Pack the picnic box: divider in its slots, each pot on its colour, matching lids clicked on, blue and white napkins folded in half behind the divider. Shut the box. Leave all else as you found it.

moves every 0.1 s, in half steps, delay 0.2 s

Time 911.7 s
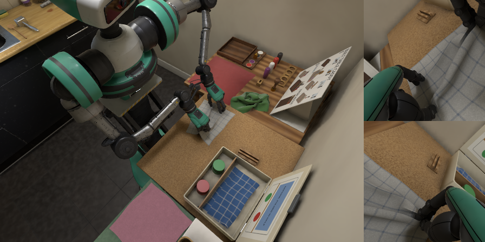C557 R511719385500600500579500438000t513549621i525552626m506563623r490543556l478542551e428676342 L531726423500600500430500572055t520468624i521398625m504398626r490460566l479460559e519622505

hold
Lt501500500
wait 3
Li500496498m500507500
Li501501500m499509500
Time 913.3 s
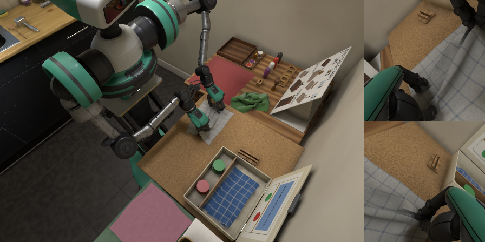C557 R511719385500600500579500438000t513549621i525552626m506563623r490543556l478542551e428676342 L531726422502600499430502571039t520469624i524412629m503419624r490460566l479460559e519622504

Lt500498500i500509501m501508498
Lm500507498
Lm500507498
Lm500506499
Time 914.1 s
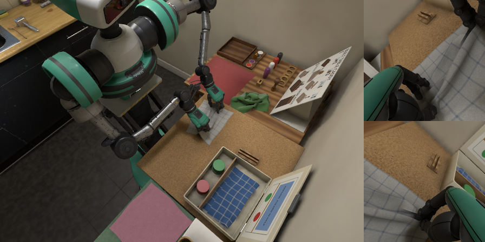C557 R511719385500600500579500438000t513549621i525552626m506563623r490543556l478542551e428676342 L531726422502600498430502571029t520469625i526414629m504436620r490460566l479460559e519622505

Lm501506498
Lm501506498
Lm501506498
Lm500506498
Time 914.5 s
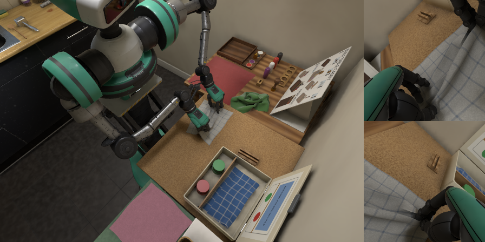C557 R511719385500600500579500438000t513549621i525552626m506563623r490543556l478542551e428676342 L531726422502600498430502571025t520469625i526414629m504444618r490460566l479460559e519622505

Lm500506498
Lm500506498
Lm500506497
Lm500506497
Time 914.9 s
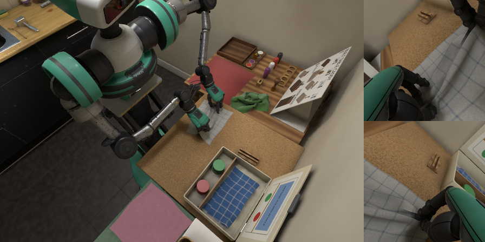C557 R511719385500600500579500438000t513549621i525552626m506563623r490543556l478542551e428676342 L531726422502600498430502571021t520469625i526414629m505451616r490460566l479460559e519622505

hold
Lm500503498
hold
hold
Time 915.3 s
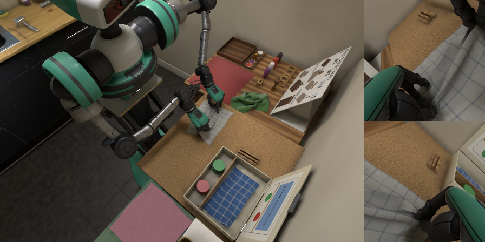C557 R511719385500600500579500438000t513549621i525552626m506563623r490543556l478542551e428676342 L531726422502600498430502571018t520469625i526414629m505458613r490460566l479460559e519622505

hold
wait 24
L497510505501500502500
hold
hold
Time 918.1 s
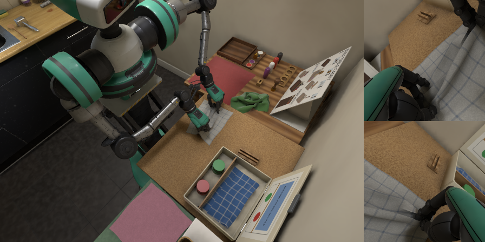C557 R511719385500600500579500438000t513549621i525552626m506563623r490543556l478542551e428676342 L531726422502600498430503571018t520469625i526414629m505459612r490460566l479460559e519622505

L497508505502500499500
hold
hold
hold
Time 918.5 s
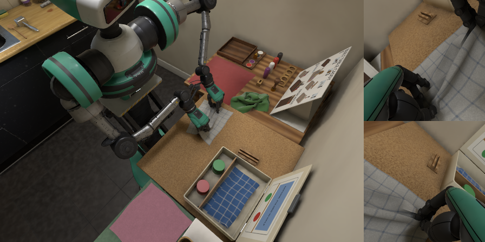C557 R511719385500600500579500438000t513549621i525552626m506563623r490543556l478542551e428676342 L531726422502600498430503571016t520469625i526416629m505459612r490460566l479460559e519622505

hold
Li497496499m500501498
Li496507500
Li498509500
Li499509500
Lt501500500i500509500
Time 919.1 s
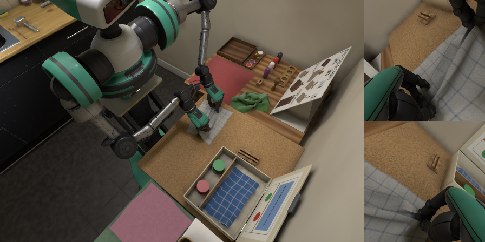C557 R511719385500600500579500438000t513549621i525552626m506563623r490543556l478542551e428676342 L531726422502600498430503572014t519468625i523419629m505460610r490460566l479460559e519622505

Li500509500
Li499509500
Li499509500
Li499509500
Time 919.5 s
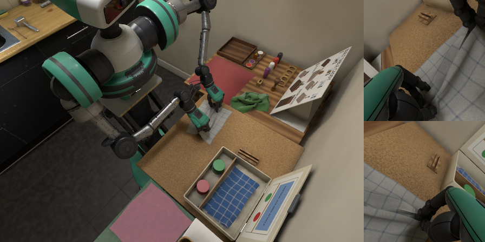C557 R511719385500600500579500438000t513549621i525552626m506563623r490543556l478542551e428676342 L531726422503600497430504571012t520469625i524424630m505460610r490460566l479460559e519622505

hold
hold
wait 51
L498492507503500503500t494501500i501509496m502477516
L498476507506500505500t493507499i501505493m502473515
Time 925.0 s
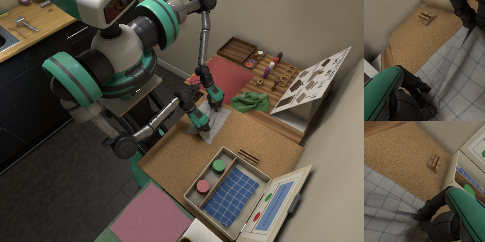C557 R511719385500600500579500438000t512549621i525552626m506563623r490543556l478542551e428676342 L531726422503600497430504571010t520469625i523427629m505460610r490460566l479460559e519622505

L499472502t495513500i501494493m501470512
L498480499t499516500i500485498m500478503
Li500487502m500486501
L499500498t501506500
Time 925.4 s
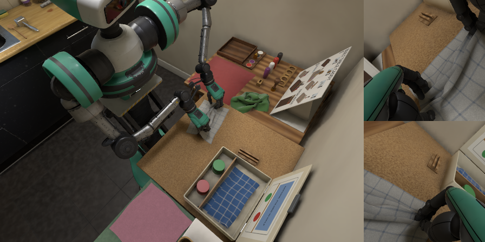C557 R511719385500600500579500438000t512549621i525552626m506563623r490543556l478542551e428676342 L530722423501600500430501571037t514480625i524427623m506428625r490460566l479460559e519617505

L500504500
L498506501
L498512499
L498520499
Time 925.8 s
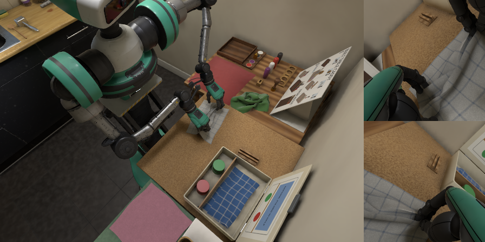C557 R511719385500600500579500438000t512549621i525552626m506563623r490543556l478542551e428676342 L530722423501600500430501571050t515486624i524420625m507421625r490460566l479460559e519618504

L500524500
L501524502
L498516501
hold
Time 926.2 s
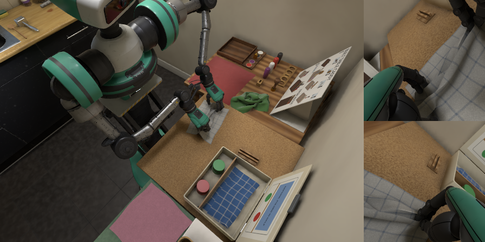C557 R511719385500600500579500438000t512549621i525552626m506563623r490543556l478542551e428676342 L530726422501600499430501571050t515486624i524420625m506422624r490460566l479460559e519622504

Lm500498501
hold
Li500501500
hold
Li499501500m500497502
L501510502t501504500i499497500m500493502
L503510497t501511500i499490500m500486502
L508510493t502519500i500482500m500477501
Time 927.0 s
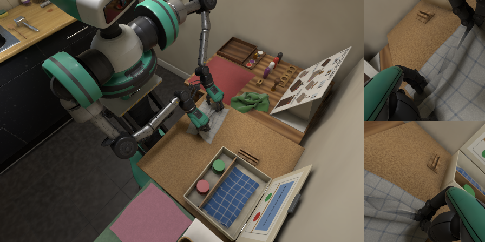C557 R511719385500600500579500438000t512549621i525552626m506563623r490543556l478542551e428676342 L530726422501600499430501571050t514486624i523420625m506422625r490460566l479460559e519623504

L512510490t502526498i500475498m500468499
L514510490t501526495i500469494m501461497
L514510490t500512498i500482496m500465495
L512508492t499503500i501497500m500473495
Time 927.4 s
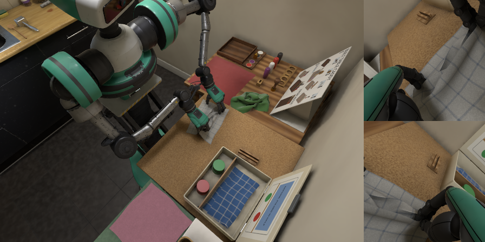C557 R511719385500600500579500438000t512549621i525552626m506563623r490543556l478542551e428676342 L532727420502600499430502571096t516515622i523391622m506392624r490460566l479460559e518625504

L512504490t499496502i501506503m500488496
L510500491501500502500t499493503m500505502
L508502491t499493502i500504502m500517505
L508504493i500503501m500518505
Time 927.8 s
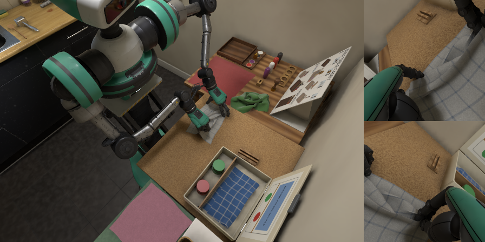C557 R511719385500600500579500438000t512549621i525552626m506563623r490543556l478542551e428676342 L534727418501600499430501571096t515515622i524393624m506374620r490460566l479460559e519626504

L507504496t500495502m500513503
hold
Li501498499m500507501
Lm500507501
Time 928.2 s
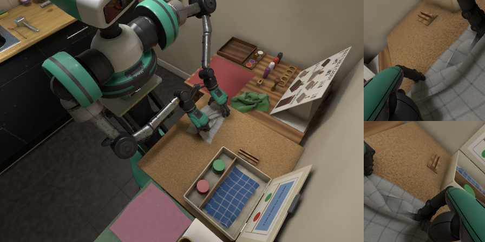C557 R511719385500600500579500438000t512549621i525552626m506563623r490543556l478542551e428676342 L535727417501600499430501572096t515512623i523397625m506389624r490460566l479460559e519627504

Li501497499m500508502
Lm500508502
Li500498499
Li500499500m500508502
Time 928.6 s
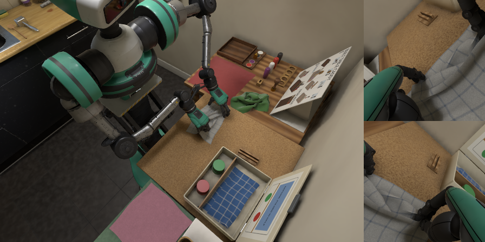C557 R511719385500600500579500438000t512549621i525552626m506563623r490543556l478542551e428676342 L535727417501600499430501572096t515512623i524394624m507391624r490460566l479460559e519627504

Li499500500m499508502
Lm499509502
hold
hold
Lm500509502
Lm500510502
hold
hold
Lm499510502
hold
Lt500498500m499511502
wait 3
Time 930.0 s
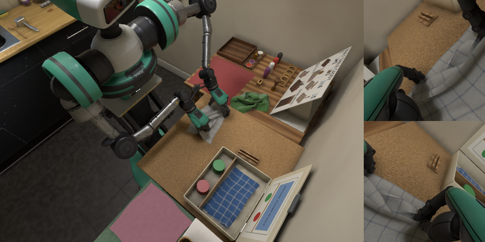C557 R511719385500600500579500438000t512549621i525552626m506563623r490543556l478542551e428676342 L535727417501600499430502572096t515511623i523394624m506393625r490460566l479460559e519627504

hold
hold
Lt500497500m500511501
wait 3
L495504506t500498501
L495488506
L497468505t500500501
L501452502t500503500m499499500
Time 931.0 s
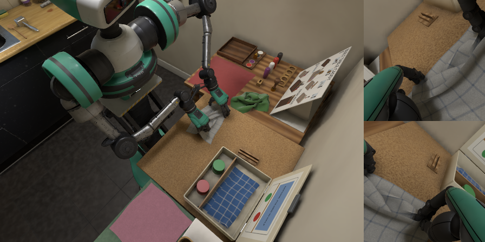C557 R511719385500600500579500438000t512549621i525552626m506563623r490543556l478542551e428676342 L535727417501600499430502572096t515508623i523394624m506397625r490460566l479460559e519626504

L502452501502500501500t500505499m500492499
L502468501m500491499
hold
L498498501
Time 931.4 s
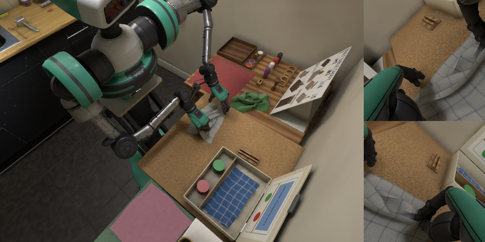C557 R511719385500600500579500438000t512549621i525552626m506563623r490543556l478542551e428676342 L535718418500600500430500571096t515511623i523394624m506398626r490460566l479460559e520618504

Lm500499500
hold
hold
hold
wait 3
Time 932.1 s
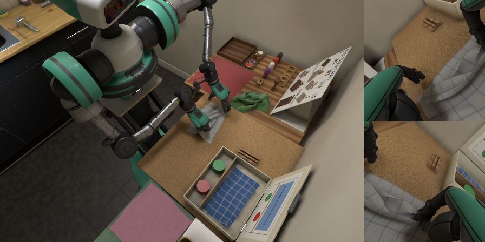C557 R511719385500600500579500438000t512549621i525552626m506563623r490543556l478542551e428676342 L535717418500600500430500571096t515512623i523394624m506394625r490460566l479460559e520618504

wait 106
Lt500498501i500502501
L499500498500502500500t500488502i500510502m500506500
L499500496500506500500t500483502i500516501m500511500
L498500494500508500500i500513500m500512500
L496500495500508500500t500490500i500509500m500512500
L496500495500510500500t500491500i500509500m500512500
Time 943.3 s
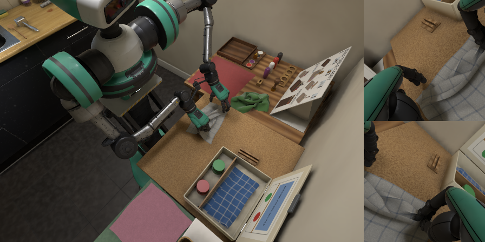C557 R511719385500600500579500438000t512549621i525552626m506563623r490543556l478542551e428676342 L535717417500600501432500574076t515497625i523409626m506404625r490460566l479460559e520618504

L497500497500510500500t500488500i500512500m500512500
L499500496500508500500t500489500i500510500m500512500
L498500494498508501500t500491500i500511500m500512500
L496502495498508501500t500492500i500505500m500511500
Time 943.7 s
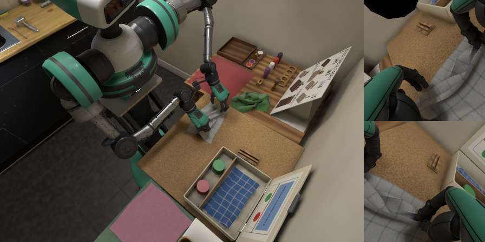C557 R511719385500600500579500438000t512549621i525552626m506563623r490543556l478542551e428676342 L534718416500600501437500578051t515485625i523421626m506418625r490460566l479460559e520618504

L497502497500508500500t500498500i500506500m500505500
L497500497500508500500t500496500m500504500
L498498494500508500500t500496499i500504499m500502499
L496500495500508500500t500498500i500501500m500502500
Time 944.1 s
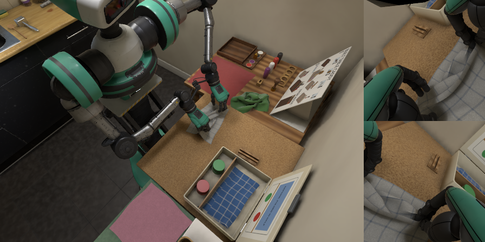C557 R511719385500600500579500438000t512549621i525552626m506563623r490543556l478542551e428676342 L534718416500600500442500582037t515479625i523428626m506427625r490460566l479460559e520619504

L496500495500510500500
L497500497500510500500t500501500
L498500494500508500500
L496502495500508500500
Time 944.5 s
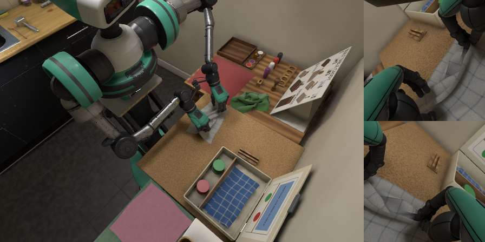C557 R511719385500600500579500438000t512549621i525552626m506563623r490543556l478542551e428676342 L533718414500600500448500585033t515477625i523429626m506429625r490460566l479460559e520619504

L497502497500508500500
L497504497500508500500
L497510497
L498518499500502500500
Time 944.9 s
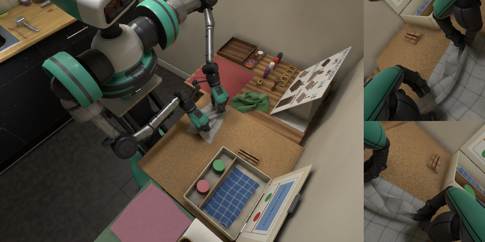C557 R511719385500600500579500438000t512549621i525552626m506563623r490543556l478542551e428676342 L533719414500600500453500588033t515477625i523429626m506429625r490460566l479460559e520620504

L498522501500502500500
L500516500
hold
hold
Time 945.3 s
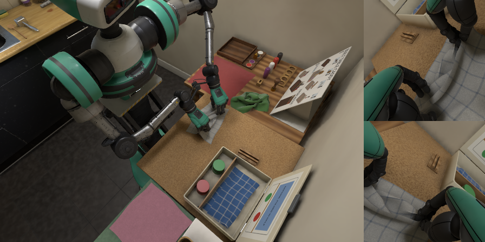C557 R511719385500600500579500438000t512549621i525552626m506563623r490543556l478542551e428676342 L532722413500600500454500589033t515477625i523429626m506429625r490460566l479460559e519624504

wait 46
L500506500
L500514500
L500518500
L500518500
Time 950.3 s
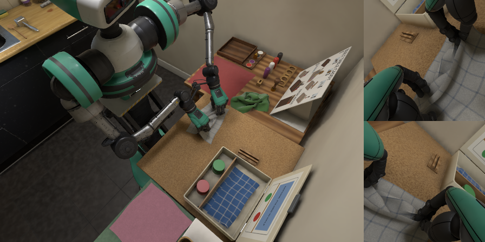C557 R511719385500600500579500438000t512549621i525552626m506563623r490543556l478542551e428676342 L533723413500600500454500589033t515477625i523429626m506429625r490460566l479460559e519625504

hold
hold
hold
Li501500500
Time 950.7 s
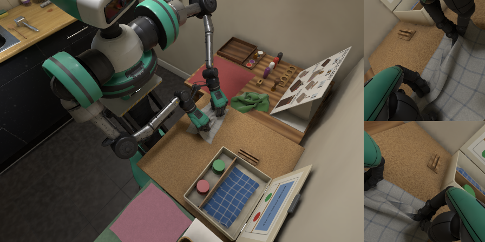C557 R511719385500600500579500438000t512549621i525552626m506563623r490543556l478542551e428676342 L533726413500600500454500589033t515477625i523429626m506430625r490460566l479460559e519627503

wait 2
Lt500496500i500505500m500504500
L498502499t500495500i500506500m500505500
Lt500495500i500506500m500505500
Lt500495500i500507500m500505500
Lt500495500i500507500m500505500
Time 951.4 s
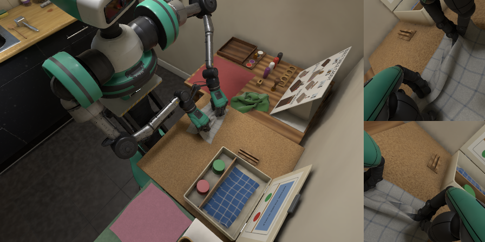C557 R511719385500600500579500438000t512549621i525552626m506563623r490543556l478542551e428676342 L532726413500600500454500589024t515473624i524434626m506434625r490460566l479460559e519627503

Li500507500m500505500
Lt500496500i499508499m500505500
Lt499495500i499508499m500505500
Li499508499m500505500
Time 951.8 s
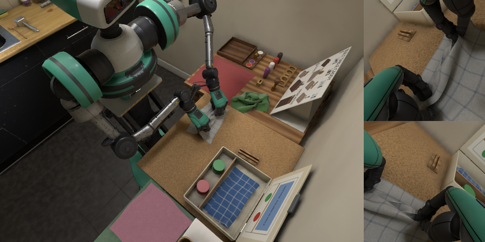C557 R511719385500600500579500438000t512549621i525552626m506563623r490543556l478542551e428676342 L532726413500600500454500589015t516469625i524439626m506439625r490460566l479460559e519627503

Lt500495500i500507500m500505500
Lt500495500i500507499m500505500
Lt500495500i500502499m500505500
Lt500494500m500506500
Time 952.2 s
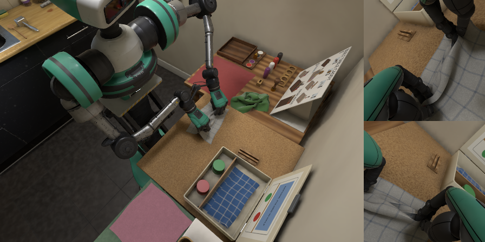C557 R511719385500600500579500438000t512549621i525552626m506563623r490543556l478542551e428676342 L533726413500600500454500589004t515464625i524445627m506445626r490460566l479460559e519627503

Lt500492499m500506499
Lt500492499m500502499
Lt500493498i499504499m500504498
Lt501485494i498508497m499508495r500499498l500500498
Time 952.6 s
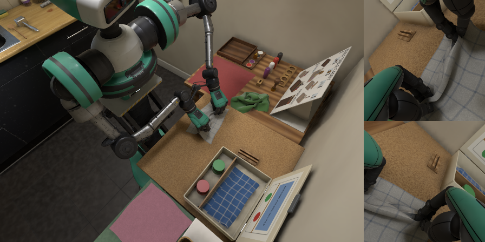C557 R511719385500600500579500438000t512549621i525552626m506563623r490543556l478542551e428676342 L532726413500600500454500589000t515461626i524445626m506447627r490460566l479460559e519627503

Lt501479491i497512496m499512494r500500497
Lt502477490i497512495m499513493l501500497
L501502502r500500497
Lr500500497l501499498
Ll500500498
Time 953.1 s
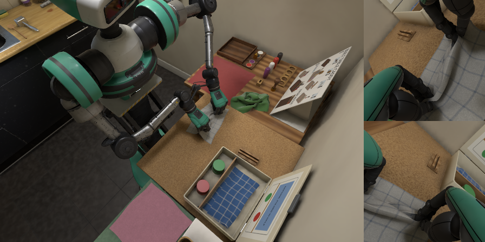C557 R511719385500600500579500438000t512549621i525552626m506563623r490543556l478542551e428676342 L532726413500600500454500589000t516460625i524447626m507448626r490460563l479460557e519627503

Lr500500497l500500498
Ll500500498
Lr500500497l500499498
Lr500499498l500499498
Ll500499498
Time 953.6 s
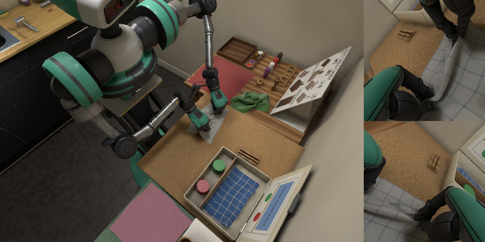C557 R511719385500600500579500438000t512549621i525552626m506563623r490543556l478542551e428676342 L533726413500600500454500589000t517460625i525446626m508448626r491460558l479459552e519627503

Lr499499499
Lr499499499l500499499
hold
Lr500499499
Lr500499499
hold
Lr500499499
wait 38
R500494500500492500500 L502486499500496500500
R500488500500484500500 L504472499500492500500
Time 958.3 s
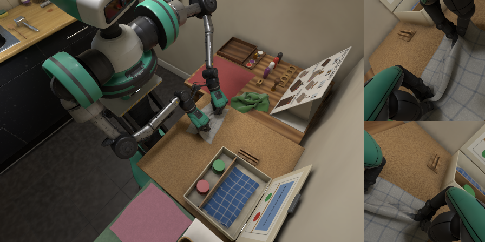C557 R511719385500600500579500438000t512549621i525552626m506563623r490543556l478542551e428676342 L533726413500600500454500589000t517460625i525446626m508448626r490457556l478458551e519627503

R500484500500480500500 L508462498500490500500
R500484500500480500500 L508460498500490500500
R500482500500480500500 L507458496500492500500
R501478496499482498500 L507456494500492500500
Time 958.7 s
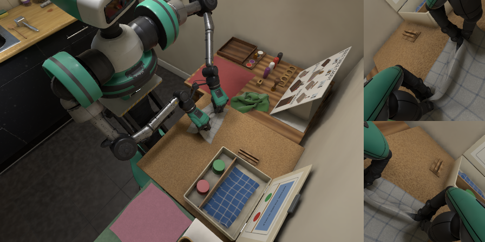C557 R511717385500600500585500447000t512549621i525552626m506563623r490543556l478542551e428675338 L533720413500600500449500586000t517460625i525447626m508448626r490457556l478458551e520622504

R501468489499486498500 L507454490
R503458482 L508450483500496500500
R505450474500496500500 L507444475
R505446465e504480472 L506442469499500498500
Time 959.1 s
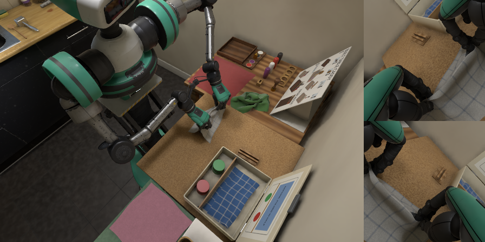C557 R512711384501600500591499457000t512549621i525552626m506563623r490543556l478542551e427673334 L535711411500600500445500584000t517460625i525447626m508448626r490457556l478458551e520616504

R500444456498500499500e501478466 L502444458
R497446447 L499448446498500499500
R492450438 L494448437498500499500
R492450429499500498500 L493450431
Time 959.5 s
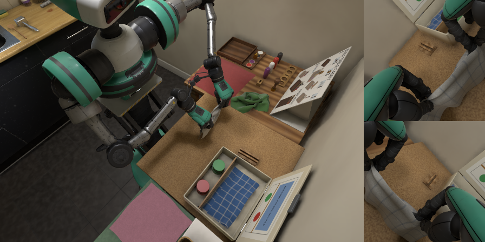C557 R512700376501600499591498458000t512549621i525552626m506563623r490543556l478542551e427669327 L536699404501600499445501583000t517460625i525447626m508448626r490457556l478458551e521619503

R488456424 L489456426499500498500
R486462423498500499500 L486462423
R482468422 L481470420499500498500e517594429
R479474421 L479474419e517582414
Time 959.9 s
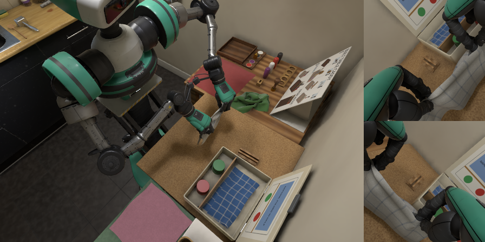C557 R510690360503600498591497458000t512549621i525552626m506563623r490543556l478542551e421665319 L534689388502600498444503583000t517459625i525446626m508448626r490457556l478458551e523639495

R476478417 L476476417497500497500
R476478417498500499500e445468460 L474478418
R474478418e443466462 L474478418
R478480423 L478478423499500498500
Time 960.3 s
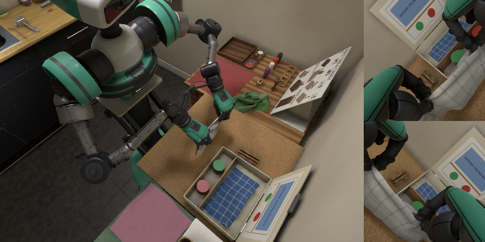C557 R506685345503600498591496458000t512549621i525552626m506563623r490543556l478542551e410660310 L530684373503600497445504583000t517460625i525446626m508448626r490457556l478458551e525654476

R486488452 L486488452
R495494483 L495494483
hold
hold
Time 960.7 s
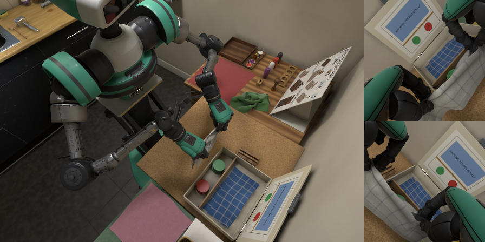C557 R502682332504600497591496458000t512549621i525552626m506563623r490543556l478542551e403656306 L526681360504600497445504583000t517460625i525446626m508448626r490457556l478458551e526659463

R500500500
hold
L499500498
hold
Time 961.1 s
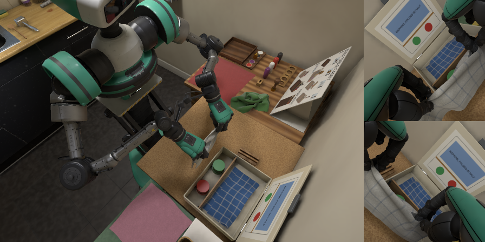C557 R502682332504600497591496458000t512549621i525552626m506563623r490543556l478542551e403656306 L526681360504600497445505583000t517460625i525446626m508448626r490457556l478458551e526659463

hold
hold
hold
hold
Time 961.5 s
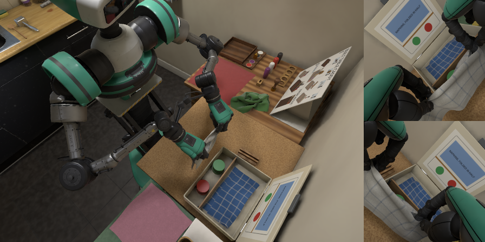C557 R502682332504600497591496458000t512549621i525552626m506563623r490543556l478542551e403656306 L526681360504600497445505583000t517460625i525446626m508448626r490457556l478458551e526659463

hold
hold
R496494464 L496496464
R493490425 L493492427
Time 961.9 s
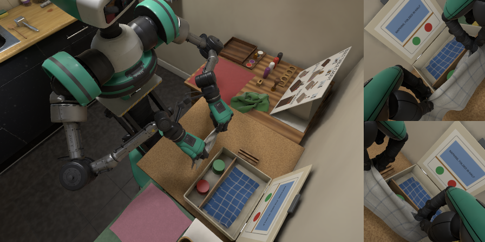C557 R502682332504600497591496458000t512549621i525552626m506563623r490543556l478542551e403656306 L526681360504600497445505583000t517460625i525446626m508448626r490457556l478458551e526659463

R493492402 L493494404
R497498403 L497500405
R509508410501500502500 L510510412501500502500
R523518421 L523520421501500502500
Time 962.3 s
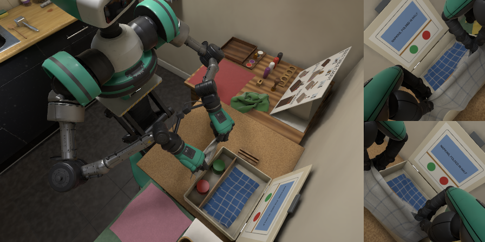C557 R501681315503600497591496458000t512549621i525552626m506563623r490543556l478542551e396651303 L525680343503600497445504583000t517460625i525446626m508448626r490457556l478458551e525661445

R535532434503500503500 L535532434503500503500
R540542445503500503500 L543542446503500503500
R545550454503500503500 L547550453501500504500
R546552458503500503500 L548552459501500504500
